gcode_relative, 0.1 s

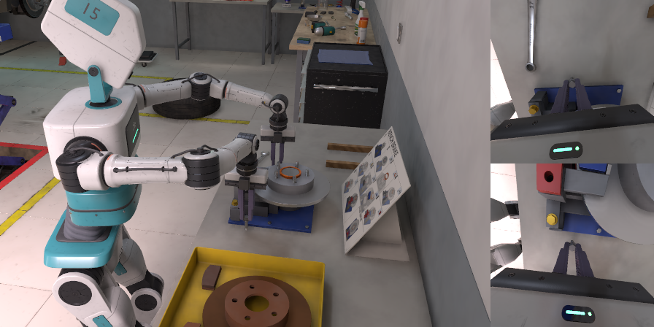R 480 -23 64, 0 0 -100, 97 -25 0, 16. L 617 313 60, 0 0 -100, 99 -14 0, 16. Base. Camera 409 -1257 909, 5 88 -47, 100 -5 0

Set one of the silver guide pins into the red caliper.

T1 G91 G1 X-0.1 Y0.0 Z2.1 A0.0 B0.0 C0.0 S0.0
T2 G91 G1 X-7.3 Y-6.2 Z17.5 A0.0 B0.1 C-2.5 S0.0
